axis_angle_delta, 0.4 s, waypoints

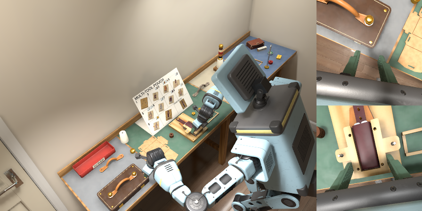R 481 -15 857, 34 -5 -94, -21 -98 -2, 75. L 531 453 931, 35 1 -94, 0 -100 0, 41. Base. Camera -91 1047 2213, 46 -57 -68, -83 -55 -11

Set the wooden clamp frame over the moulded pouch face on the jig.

right position: 0.0 0.0 -0.3; rotation: -0.76 -0.64 -0.11 0.3; gripper: 6.5
left position: 0.0 0.0 0.0
base: 0.0 0.0 0.1
